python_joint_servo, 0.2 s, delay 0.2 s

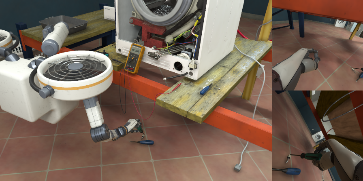R joints -30 33 -15 88 -104 -39 117, 349 -344 156, 59 -43 -68, 79 13 60, 19, tips 15 30 124, 24 63 125, 7 66 125, -10 43 56, -22 42 51. L joints -20 53 -45 130 -39 -36 126, 298 71 256, 26 -67 -69, -95 -29 -8, 0, tips 33 -78 94, 28 -110 122, 6 -40 64, -10 -38 59, -22 -38 55. Torso joints 17. Camera -779 -915 1238, 75 39 -53, 47 -88 1
right.servo_j([-0.525, 0.576, -0.256, 1.539, -1.810, -0.675, 2.038])
right.gripper.move(0.019)
right.move_thumb(0.015, 0.030, 0.124)
right.move_index(0.024, 0.063, 0.125)
right.move_middle(0.007, 0.066, 0.125)
right.move_ring(-0.010, 0.043, 0.056)
right.move_little(-0.022, 0.042, 0.051)
left.servo_j([-0.352, 0.931, -0.784, 2.270, -0.686, -0.632, 2.198])
left.gripper.move(0.000)
left.move_thumb(0.033, -0.078, 0.094)
left.move_index(0.028, -0.110, 0.122)
left.move_middle(0.006, -0.040, 0.064)
left.move_ring(-0.010, -0.038, 0.059)
left.move_little(-0.022, -0.038, 0.055)
torso.move(0.017)

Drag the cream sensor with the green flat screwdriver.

right.servo_j([-0.535, 0.577, -0.250, 1.554, -1.804, -0.674, 2.028])
right.gripper.move(0.005)
right.move_thumb(0.021, 0.063, 0.110)
right.move_index(0.021, 0.047, 0.119)
right.move_middle(0.006, 0.052, 0.120)
right.move_little(-0.021, 0.041, 0.052)
left.move_thumb(0.033, -0.078, 0.095)
left.move_ring(-0.010, -0.037, 0.059)
